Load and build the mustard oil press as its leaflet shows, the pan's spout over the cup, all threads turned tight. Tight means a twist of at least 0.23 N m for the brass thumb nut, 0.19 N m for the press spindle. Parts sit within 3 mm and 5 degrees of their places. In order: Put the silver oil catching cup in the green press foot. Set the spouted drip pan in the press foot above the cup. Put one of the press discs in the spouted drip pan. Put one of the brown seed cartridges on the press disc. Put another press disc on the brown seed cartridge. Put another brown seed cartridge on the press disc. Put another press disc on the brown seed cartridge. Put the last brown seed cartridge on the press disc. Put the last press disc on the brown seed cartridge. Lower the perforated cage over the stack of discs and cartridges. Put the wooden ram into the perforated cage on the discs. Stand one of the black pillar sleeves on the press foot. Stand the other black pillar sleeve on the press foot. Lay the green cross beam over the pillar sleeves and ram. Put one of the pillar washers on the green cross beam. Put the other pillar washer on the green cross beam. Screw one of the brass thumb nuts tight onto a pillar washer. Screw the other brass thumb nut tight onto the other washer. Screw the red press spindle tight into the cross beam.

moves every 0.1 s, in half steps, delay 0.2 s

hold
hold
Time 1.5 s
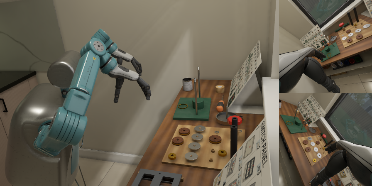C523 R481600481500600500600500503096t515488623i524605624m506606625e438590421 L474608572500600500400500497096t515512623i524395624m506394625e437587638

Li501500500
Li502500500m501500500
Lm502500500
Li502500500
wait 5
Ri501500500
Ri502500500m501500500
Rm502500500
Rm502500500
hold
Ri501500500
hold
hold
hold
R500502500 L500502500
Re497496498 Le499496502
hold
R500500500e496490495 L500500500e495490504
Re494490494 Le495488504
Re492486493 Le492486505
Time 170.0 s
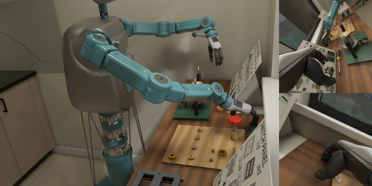C523 R601662522522594526590490458062t515508624i524585626m507584625e505596488 L592618615500600500478500597058t515490625i524417625m507417626e529577674

R499502509502496501500
R498502515502494501500m500500501
R496502526502492501500
R494502534502490504500m500500501
R491502539502486504500m501500500
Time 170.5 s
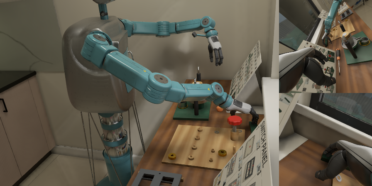C523 R600662523522594527591490459062t515508624i524585626m507585625e505596488 L592618615500600500478500597058t515490625i524417625m507417626e529577674

R490504543502484504500e509492505
R488504547502484504500m501498500
R489502549504484505500m502497500
R489500549503484507500m502496500
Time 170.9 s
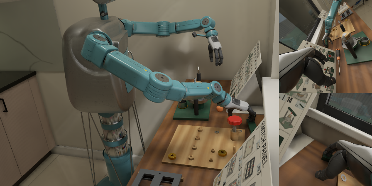C523 R598662530518594529594493467064t515508624i524585626m506588625e507595489 L592619614500600500478500597058t515490625i524417625m507417626e529577674

R488500542501486505500
R488500542502486504500m501497500
R489502540502486504500
R493502535501486503500m500497500
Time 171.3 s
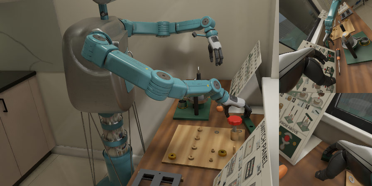C523 R596662539512594531597496476063t515508624i524585626m507586625e508595491 L592618615500600500478500597058t515490625i524417625m507417626e529577674

R494502529501488503500
R495498520
R497492510
R499484497
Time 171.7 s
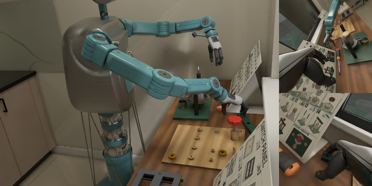C523 R595661544508594532599497483062t515508624i524585626m506585625e509594493 L592619615500600500478500597058t515490625i524417625m507417626e529577674

R501474491
R503476480495496501500m500501500
R506486471487492502500m500502500
R509496454479490499500e506474490
